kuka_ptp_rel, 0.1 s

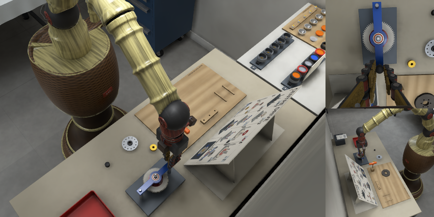R joints 14 28 26 72 0 54 85, 688 -162 132, 0 -1 -100, -99 14 0, 17. Torso joints 248. Base. Camera 908 -507 1039, -34 45 -83, 79 61 1

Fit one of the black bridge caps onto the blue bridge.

PTP_REL {A1 -0.01, A2 -0.08, A3 0.12, A4 0.15, A5 0.00, A6 -0.20, A7 0.01}
GRIP(0.0)
